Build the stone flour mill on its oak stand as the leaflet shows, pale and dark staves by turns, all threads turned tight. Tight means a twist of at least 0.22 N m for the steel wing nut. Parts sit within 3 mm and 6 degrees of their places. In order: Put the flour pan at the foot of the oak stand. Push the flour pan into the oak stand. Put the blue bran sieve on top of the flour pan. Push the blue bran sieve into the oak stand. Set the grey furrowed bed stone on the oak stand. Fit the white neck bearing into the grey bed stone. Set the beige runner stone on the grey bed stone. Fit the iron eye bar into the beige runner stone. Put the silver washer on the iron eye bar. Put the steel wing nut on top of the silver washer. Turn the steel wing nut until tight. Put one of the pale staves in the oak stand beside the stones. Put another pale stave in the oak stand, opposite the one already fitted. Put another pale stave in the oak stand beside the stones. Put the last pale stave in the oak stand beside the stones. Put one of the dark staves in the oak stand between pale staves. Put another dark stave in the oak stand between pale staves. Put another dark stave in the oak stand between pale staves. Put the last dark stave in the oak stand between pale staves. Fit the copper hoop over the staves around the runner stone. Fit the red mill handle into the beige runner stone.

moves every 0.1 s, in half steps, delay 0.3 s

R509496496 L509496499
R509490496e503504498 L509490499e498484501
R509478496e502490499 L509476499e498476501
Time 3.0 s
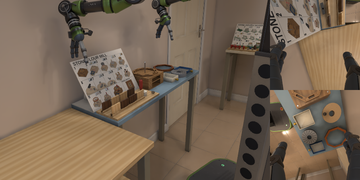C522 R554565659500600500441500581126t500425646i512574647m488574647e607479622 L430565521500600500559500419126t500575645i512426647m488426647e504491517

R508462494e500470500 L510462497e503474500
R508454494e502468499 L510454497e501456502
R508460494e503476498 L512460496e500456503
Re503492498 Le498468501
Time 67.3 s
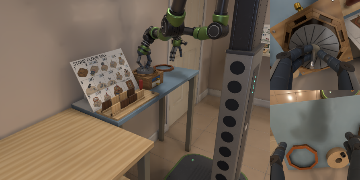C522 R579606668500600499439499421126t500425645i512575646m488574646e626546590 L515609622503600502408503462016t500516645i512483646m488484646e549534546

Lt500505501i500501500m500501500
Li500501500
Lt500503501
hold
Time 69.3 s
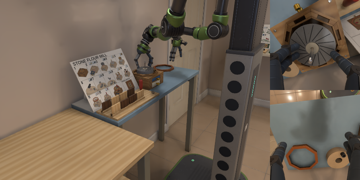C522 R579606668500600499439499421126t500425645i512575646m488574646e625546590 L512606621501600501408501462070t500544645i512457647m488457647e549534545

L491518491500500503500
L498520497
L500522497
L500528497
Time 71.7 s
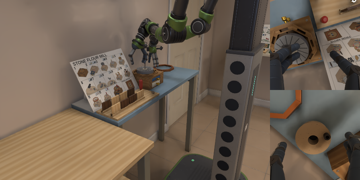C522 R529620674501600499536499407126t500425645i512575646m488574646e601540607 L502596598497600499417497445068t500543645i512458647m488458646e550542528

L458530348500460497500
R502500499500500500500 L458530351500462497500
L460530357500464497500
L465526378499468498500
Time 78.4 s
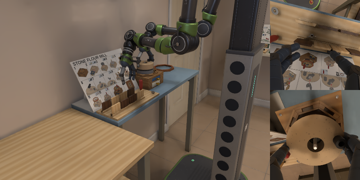C522 R515603622500600500574500567111t500437645i512565647m488565647e607544597 L487606549500600500449500414068t500543645i512458647m488458646e558546502

hold
hold
hold
hold
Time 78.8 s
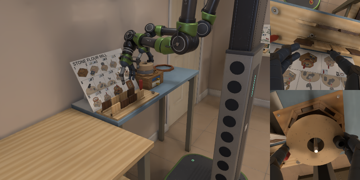C522 R515605622502600501574498567111t500437645i512565647m488565647e606543597 L487606549500600500449500414068t500543645i512458647m488458646e558546502

hold
R502494499501502502500 L482504488
R502500499t500533501i500473502m500473502 L460510475
Rt500511502i500491502m500491502 L431518458
R502500499t500499500i500501500m500501500 L411524448
Rt500498500i500502500m500502500 L401530440
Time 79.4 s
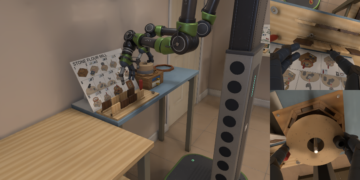C522 R515606622501600501574498567111t500437645i512565647m488565647e606543597 L485607547500600500449500414068t500543645i512458647m488458646e557546503

R503492498t500497500i500502500m500502500 L402536442
R503466498t500497500i500503500m500503500 L429542455
R508438501500502500500t500499501i500495500m500495500 L457544474
R535420522498514501500t500502500i500487500m500487500 L485532489
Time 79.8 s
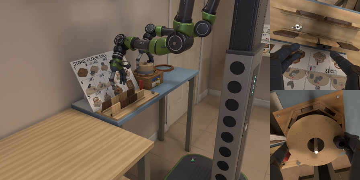C522 R515605622501600501575499567117t500434645i512569646m488568646e606543597 L470612539501600501449501414068t500543645i512458647m488458646e551546506

R568420545498528501500t500502500i500487500
R600436569500544500500i500488500m500488500 L502504499
R621454583500552500500t500499500i500487500m500488500
R631470591500558500500i500487500m500488500
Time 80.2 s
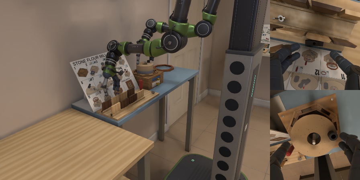C522 R519595625500600501578499562107t500434645i512558646m488558646e610544596 L464618535501600501449501414068t500543645i512458647m488458646e547545507

R635482593500560500500i500487500m500488500
R633496594500560500500i500487500m500488500
R633510594502560499500i500488500m500488500
R631532591502558499500i500488500m500488500
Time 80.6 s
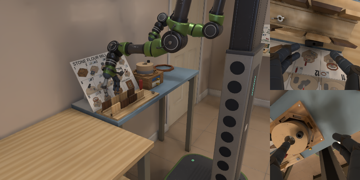C522 R539588639500600500594500535094t500433645i512544646m488544646e622546592 L464618535500600500449500414068t500543645i512458647m488458646e547545508

R629550588502556499500i500488500m500488500
R621568583502554499500i500488500m500488500
R613578579502550499500t500510502i500496499m500496499
R595574565502542499500t500529502i500487496m500487496
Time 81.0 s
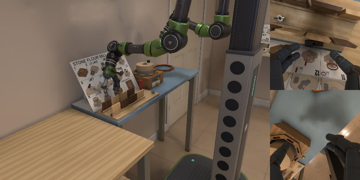C522 R560592654500600500600500503079t500433645i512529646m488530647e629547586 L464618535500600500449500414068t500543645i512458647m488458646e547545508

R574560553502532499500t500507500i500498500m500496500
R546538531502520499500t500506498
R523518515t500506498i500503502m500502502
hold
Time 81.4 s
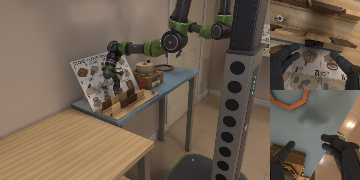C522 R576603666500600500597500478050t500451647i512518644m488519645e630547584 L464618535500600500449500414068t500543645i512458647m488458646e547545508

Rt500512500
Rt500512500
Rt500512500
Rt500512500
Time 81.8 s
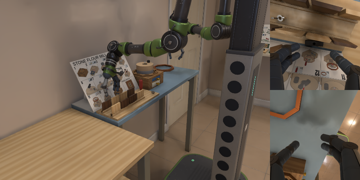C522 R579606668500600500596500473046t500458645i512521646m488521647e629547584 L464618535500600500449500414068t500543645i512458647m488458646e547545508

Rt500512500
Rt500511497i500491497m500491497
Rt500522491i500481493m500481493
Rt500503500i500499500m500499500 L502502499
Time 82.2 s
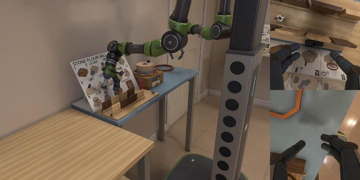C522 R579606668500600500596500473031t500473646i512521646m488521647e629547584 L464618535500600500449500414068t500543645i512458647m488458646e547545508

Rt500495503i500508503m500509503 L503520500500498500500
Rm500512504 L506542501
L506558501
Rt500499501 L503560500
